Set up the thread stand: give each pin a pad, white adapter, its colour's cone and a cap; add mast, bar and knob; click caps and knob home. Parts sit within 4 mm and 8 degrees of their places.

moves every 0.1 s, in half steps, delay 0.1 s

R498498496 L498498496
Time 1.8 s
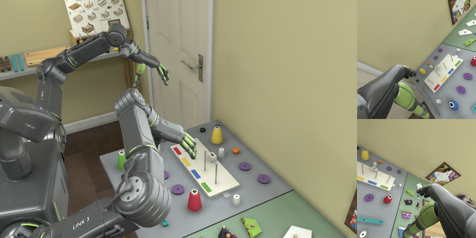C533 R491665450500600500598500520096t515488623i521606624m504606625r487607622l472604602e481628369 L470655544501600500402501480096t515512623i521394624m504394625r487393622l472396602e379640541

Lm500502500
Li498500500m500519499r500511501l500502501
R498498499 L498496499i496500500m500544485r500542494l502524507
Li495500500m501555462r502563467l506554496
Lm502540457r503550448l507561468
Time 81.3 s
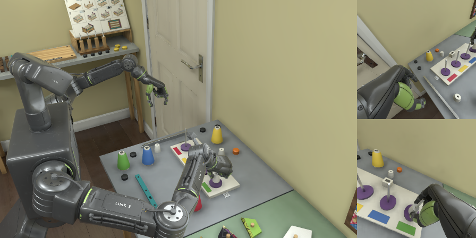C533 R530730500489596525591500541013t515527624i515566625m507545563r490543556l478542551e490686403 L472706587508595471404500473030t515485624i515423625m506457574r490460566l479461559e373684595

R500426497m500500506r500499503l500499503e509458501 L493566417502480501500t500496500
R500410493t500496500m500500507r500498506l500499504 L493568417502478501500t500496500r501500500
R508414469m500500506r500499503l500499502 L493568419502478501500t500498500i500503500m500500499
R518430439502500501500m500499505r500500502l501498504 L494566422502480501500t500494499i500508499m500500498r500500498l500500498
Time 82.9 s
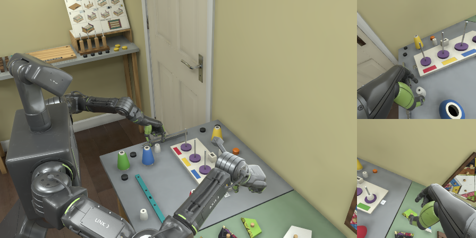C533 R548699449488595529591499541023t515520624i515573625m507543574r490540566l478539559e481672370 L471734557514596477415500448023t515480624i515427625m506457574r490460566l478461560e374701589

hold
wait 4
R499498502 L497498500
hold
R497498500
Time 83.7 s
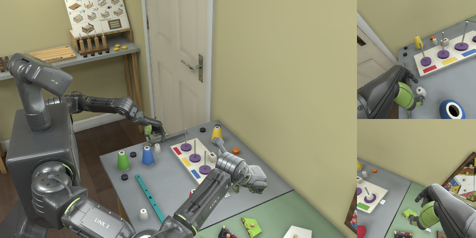C533 R548699449488595528591499541023t515520624i515573625m507543574r490540566l478539559e481672370 L471734557514596477415500448023t515480624i515427625m506457574r490460566l478461560e374701589

hold
hold
L500512500
L500524500
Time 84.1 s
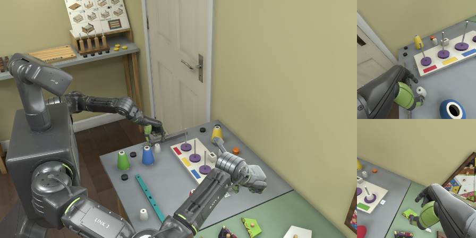C533 R547699449488595528591499541023t515520624i515573625m507543574r490540566l478539559e481672370 L471734557514596477415500448023t515480624i515427625m506457574r490460566l478461560e374701589

L498528499
R498498499 L500522497
L498512499
hold
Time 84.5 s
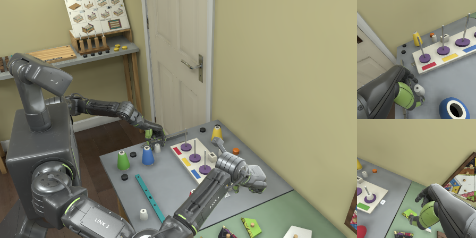C533 R547699449488595528591499541023t515520624i515573625m507543574r490540566l478539559e481672370 L471740557514596477415500448023t515480624i515427625m506457574r490460566l478461560e373703588

hold
hold
Lt500487500i500511500
L498496499i500512500
L498484499t500488500i500512500
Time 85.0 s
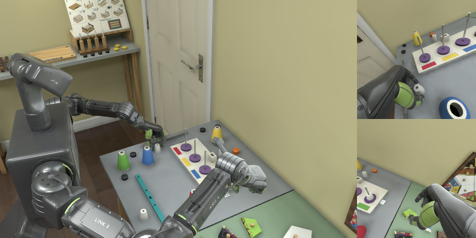C533 R548699449488595528591499541023t515520624i515573625m507543574r490540566l478539559e481672370 L471740557514596477415500448014t515474625i515432626m506457574r490460566l478461560e373703587

L501470498t500497499i500503499m500500499
L514452500t501494497i502507497m500500497r500500498l500500498
L530436499t501489496i502511496r500500497l501500497
L548428498i501510497m500500497r500500497
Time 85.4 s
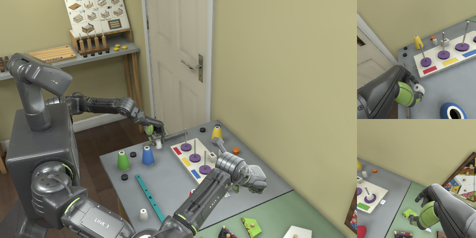C533 R547699449488595528591499541023t515520624i515573625m507543574r490540566l478539559e481672370 L473733557515596477415500448010t515471624i516436625m506457573r490460565l478461559e375703588

L561426497i501510497m500500497r500500497l501499497
L568426497t501489497m500500497r500500497
L570428498m500500497r500500497l500500498
L570432498m500500497r500500497l500500498
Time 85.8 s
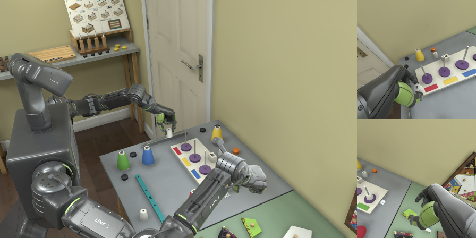C533 R548699449488595528591499541023t515520624i515573625m507543574r490540566l478539559e481672370 L487717557514596476415500448009t515470624i515436625m507456569r490460561l479460555e393705587

L566438497
L556452498501498498500m500500497r500499497l500499498
L541470497
L524490500m500500497l500499498
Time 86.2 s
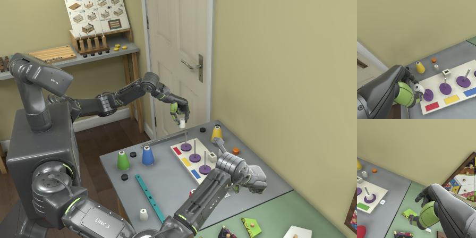C533 R548699449488595528591499541023t515520624i515573625m507543574r490540566l478539559e481672370 L500706556514596477415500448009t515470624i515436625m507456566r490460558l479460553e412702583

L512506501m500499498r499499499
hold
hold
Lr500498499l500499500
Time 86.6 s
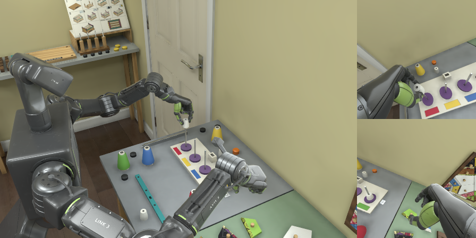C533 R548699449488595528591499541023t515520624i515573625m507543574r490540566l478539559e481672370 L503707556514596477415500447010t515470624i515436625m507455563r490459557l478459551e415701581

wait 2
L497502500
L496506499
L497508498
L498508499
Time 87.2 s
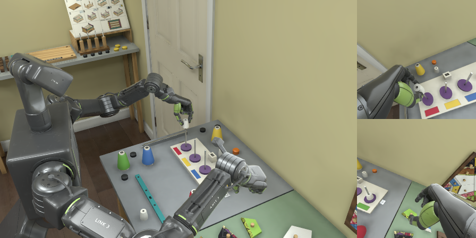C533 R548699449488595528591499541023t515520624i515573625m507543574r490540566l478539559e481672370 L503708556514596477415500447010t515470624i515436625m507455563r490457556l478458551e415702581

L498508499
L497508500
L497508500
L497508500
